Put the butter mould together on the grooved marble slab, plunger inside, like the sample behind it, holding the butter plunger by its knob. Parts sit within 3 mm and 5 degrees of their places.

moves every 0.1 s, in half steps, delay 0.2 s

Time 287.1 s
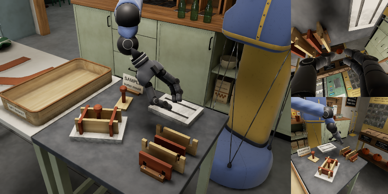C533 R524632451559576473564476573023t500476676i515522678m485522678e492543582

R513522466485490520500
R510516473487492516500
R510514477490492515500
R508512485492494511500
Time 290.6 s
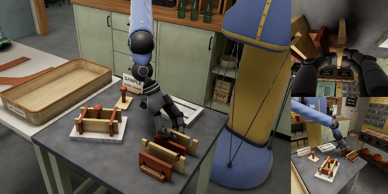C533 R527655437547582467557500582015t500480676i515518678m485518678e498553571

Rt500502500i500498500m500495500
Rt500504498i500496498m500497498
Rt500516492i500487494m500488494
Rt500527486i500479490m500480490
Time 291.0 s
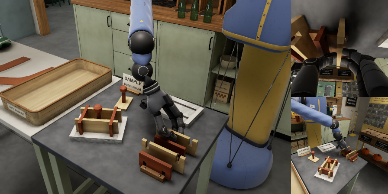C533 R527655437547582467557500582009t500483677i515515679m485514679e498552571

R504490499t500530484i500476489m500477489
R502474498i500477489
R502450500m500477489
R503424505
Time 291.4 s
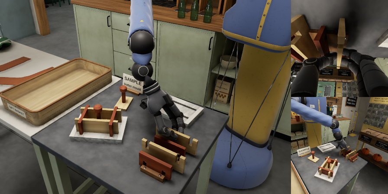C533 R527654437548582467556500583005t500485675i515513677m485513677e498552571

R507410519
R510412542498500502500
R514432569496500501500
R519454588496502501500
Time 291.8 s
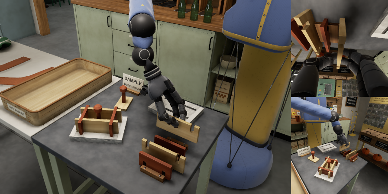C533 R528638439547582467557501582005t500485675i515513677m485513677e495545575

R522476598496502499500
R523490601494502499500
R523502603494502501500
R523508603496502501500
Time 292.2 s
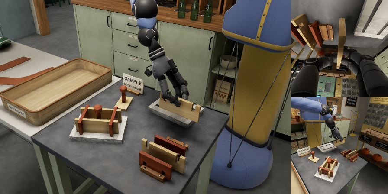C533 R531630458545581462558505581005t500485675i515513677m485513677e486542595

R523510601496500499500e481514600
R523514601494500499500e484516605
R522522598494502501500
R522532598496502501500
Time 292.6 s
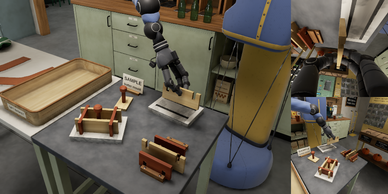C533 R536632482543580457560511579005t500485675i515513677m485513677e480545625

R520534584496502501500
R515546563
R510546540498500500500
R506536517
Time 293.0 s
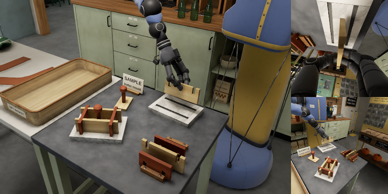C533 R540639499541579454561514578005t500485675i515513677m485513677e479550640

R505522505
R504508501
hold
hold
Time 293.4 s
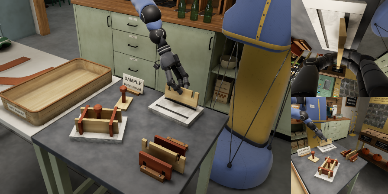C533 R540647503541579454561514578005t500485675i515513677m485513677e480555645

hold
hold
R503500507502498498500e500496502
R506504513504496499500e499494504
R504502511e500496502
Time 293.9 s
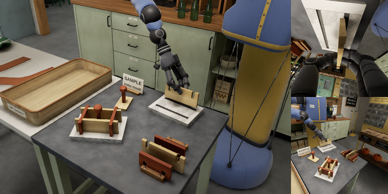C533 R541647503541579454561514578005t500485675i515513677m485513677e480555645

R503500505
hold
hold
hold
R502500500
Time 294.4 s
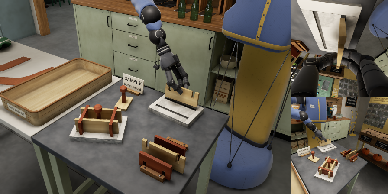C533 R541648505542579456560512579005t500485675i515513677m485513677e480554645

R502504498
R504508499
R504508499
R502508500
R502506500
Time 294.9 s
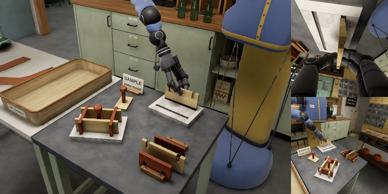C533 R541649505542579456560512579005t500485675i515513677m485513677e480555645

R504502503
R504500503502500498500
R500502500507500495500
R497502493511500494500
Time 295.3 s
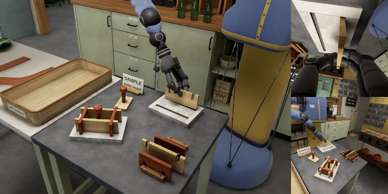C533 R541651505542579456560512579005t500485675i515513677m485513677e480556645

R497504491515500494500
R497504491515500494500
R501506494512500498500
R501504494508500501500
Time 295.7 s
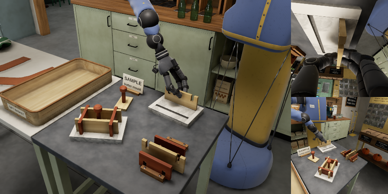C533 R540652504546580463560502580005t500485675i515513677m485513677e480556640

R503502496
hold
hold
Rt500521490i500482492m500482492
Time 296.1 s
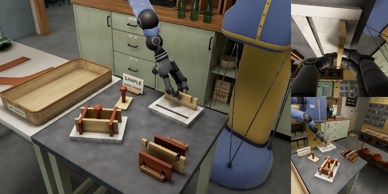C533 R540653503547582467560498580005t500485675i515513677m485513677e480555635

Rt500507497i500494498m500494498
Rt500499500i500501500m500501500
Rt500498500i500502500m500502500
Rt500497500i500503500m500503500
Rt500497500i500503500m500503500
hold
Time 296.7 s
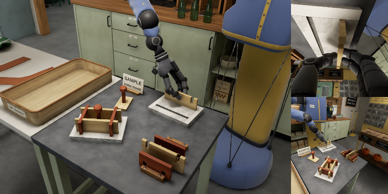C533 R540653503547582467560498580010t500483676i515516678m485515678e480555635

Rt500499500i500502500m500503500
Rt500499500i500502500
Rt500498500i500502500m500502500
Rt500498501
Rm500501500
Ri500501500
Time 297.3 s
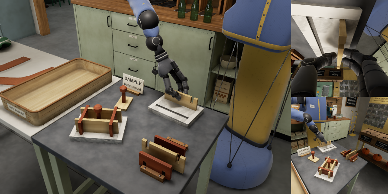C533 R540653503547582466560498580017t500479676i515519678m485519678e480555635

R502494500
R502478500
R502456500
R504428499e496460501
R504408499502498500500
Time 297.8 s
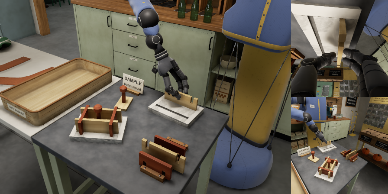C533 R540651503546582466560498580019t500478677i515520678m485520678e480554635

R501396494
R500398488
R493408465504500503500
R485424437505498505500e504446434
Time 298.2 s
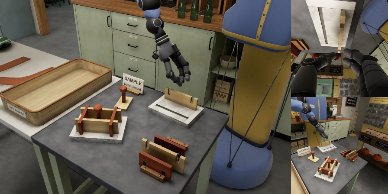C533 R540631503546582467560498580019t500478677i515521678m485520678e479544636

R481450412505498507500e512448407
R476472401507498509500e516462393
R475484397506498511500e521472388
R473488397504498511500e527472389
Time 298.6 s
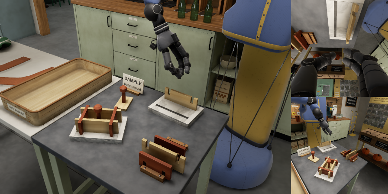C533 R536618488544585470559498580019t500478677i515521678m485520678e480533624

R475494399504498511500e533476388
R473494397504500511500e539474387
R473496395504500511500
R473498397504500513500
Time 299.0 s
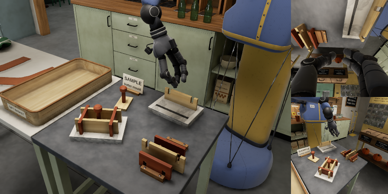C533 R529616466539589475558498582019t500478677i515521678m485520678e486527600

R473500397504498513500
R473502397504498513500
R473506397504500511500
R475508399504500513500
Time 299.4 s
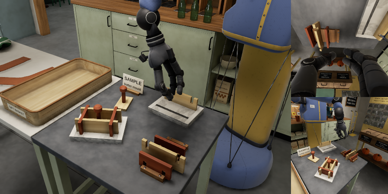C533 R522616444533592479557498582019t500478677i515521678m485520678e497521575

R478516408504500513500
R480524418504500511500
R484544435503500509500
R489570454501500508500
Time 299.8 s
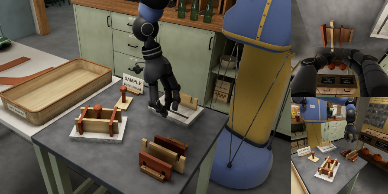C533 R517619424528594483556498583019t500478677i515521678m485520678e515520549

R493588477
R497584491
R500566502
R503546505
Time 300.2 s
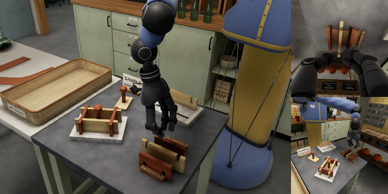C533 R514634415525596485556498583019t500478677i515521678m485520678e530529533

R504526503
R504512501
hold
hold
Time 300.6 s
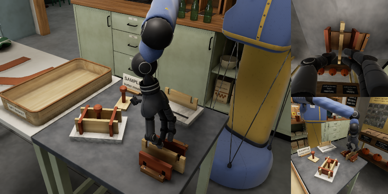C533 R514643415525596484556499583019t500478677i515521678m485520678e530536532

hold
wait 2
R503498505
hold
hold
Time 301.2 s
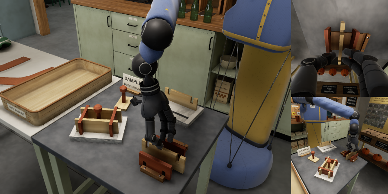C533 R514643415524596484556500583019t500478677i515521678m485520678e530536532

hold
R503512505
R503528505
R503536505
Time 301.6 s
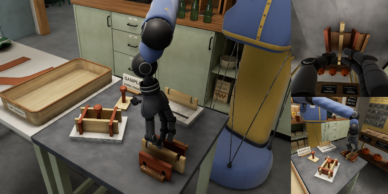C533 R514644415524596484556500583019t500478677i515521678m485520678e529537533

R502534502
R504528503
R506520501
R504508501
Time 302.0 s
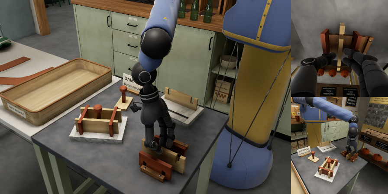C533 R514651416524596484556499583019t500478677i515521678m485520678e530541532

hold
hold
hold
hold
Rt500504500i500496500m500497500
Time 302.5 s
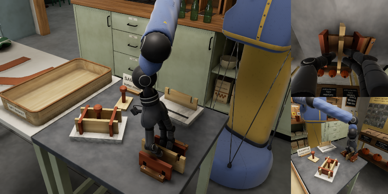C533 R514653416524596484556500583019t500478677i515521678m485520678e530543532

Rt500505500m500496500
Rt500505500i500495500m500496500
Rt500505500i500495500m500496500
Rt500505500i500495500m500496500
Rt500501500i500501500m500495500
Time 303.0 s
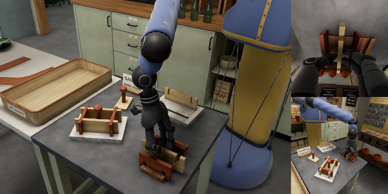C533 R514653416524596484556500583011t500483677i515517678m485517678e530543532

Rt500506497i500495498m500496498
Rt500518491i500486494m500487494
Rt500529484i500477490m500479490
Rt500531483i500476489m500477489
R504494503
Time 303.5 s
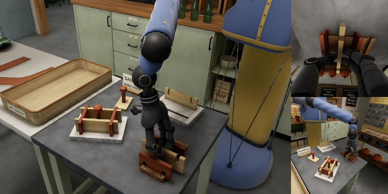C533 R514653416524596484556500583007t500485676i515515678m485515678e530543532

R504480503i500476489m500477489
R503462505t500529484
R506438515498500500500
R508420529
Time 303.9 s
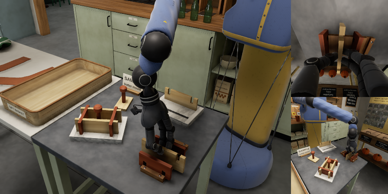C533 R514652416524596484556500583005t500487676i515515678m485515677e530542532

R511416550498502502500
R518426569496502501500
R520438584496502499500
R521450592496502499500
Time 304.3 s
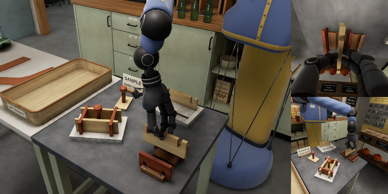C533 R516635423523596482557502582005t500487676i515515678m485514677e514528549

R522464594496502499500
R524476599496502499500
R525486601496500499500
R525492603496500499500
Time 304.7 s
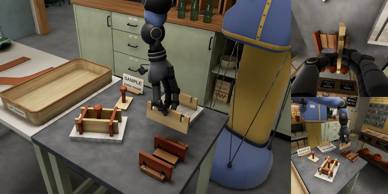C533 R519626440521595478558506581005t500487676i515515678m485514677e501524567

R525502603496502499500
R525510603496502499500
R525522601496502499500
R524532597
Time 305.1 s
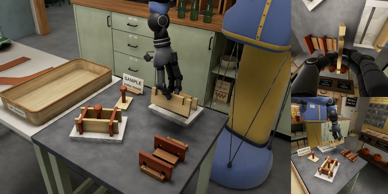C533 R524625461519594473559510580005t500487676i515515678m485514677e490525590

R521544588498502500500
R519554576496502499500e481536570
R516562555
R511558534
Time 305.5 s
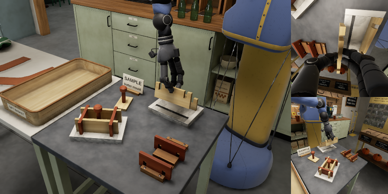C533 R528631482518594470561513578005t500487676i515515678m485514677e483531609

R508548515
R503530505
R502514500
hold
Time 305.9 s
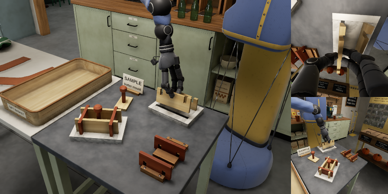C533 R530644490519593469561514578005t500487676i515515678m485515677e481538616

hold
hold
hold
hold
hold
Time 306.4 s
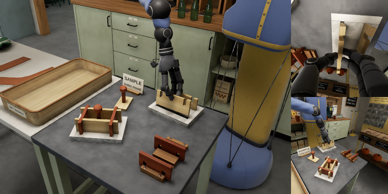C533 R530646490519593469561514578005t500487676i515515678m485515677e481540616

R502496498
R503496496
hold
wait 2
R502498500
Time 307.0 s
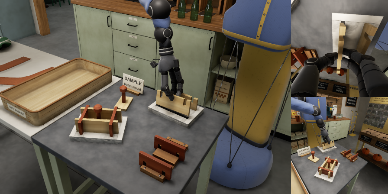C533 R530646490519593469561514578005t500487676i515515678m485515677e481540615

R502504500504500499500
R502508500507498497500
R502508498
R502506498
R504504501
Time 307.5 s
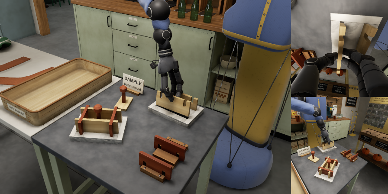C533 R530648490520594472561510579005t500487676i515515678m485515677e482540613

R504500503t500528485i500475488m500476489
R502500500504500499500
R499502496509500495500
R495504491513500494500
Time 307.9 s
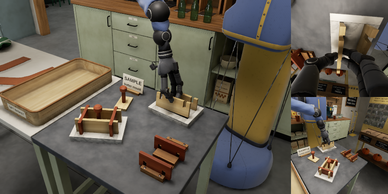C533 R530649490520594472561510579005t500487676i515514678m485514677e482541613

R495504491515500494500
R497502491513500496500
R501504492510500498500
R503504494508500501500
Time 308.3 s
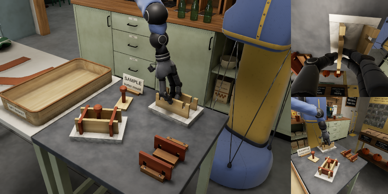C533 R529650489525595481561500579005t500487676i515514678m485514677e483540607

R503502496
hold
hold
Rt500519491i500483493m500484493
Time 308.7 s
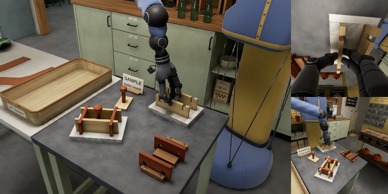C533 R529651488525596485561496579005t500487676i515514678m485514677e484540602

Rt500505499i500496499m500496499
Rt500499500i500501500m500501500
Rt500498500i500502500m500502500
Rt500497499i500503499m500503499
Rt500496500i500504500m500504500
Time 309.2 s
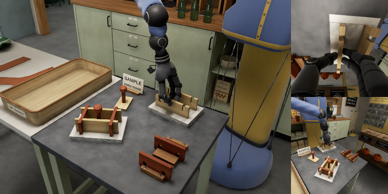C533 R529651488525596485561496579009t500484676i515517678m485516678e484540602

Rt500497500
Rt500497500i500502500m500502500
Rt500498500
Rt500498500
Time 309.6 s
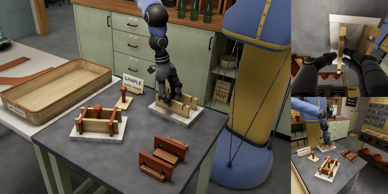C533 R529651488525596485561496579017t500480676i515520678m485520678e484540602

hold
Rt500499500
hold
R504492501t500497500i500502500m500503500
R504476501
R501458490e501474496
R499448465498498500500
R495452437
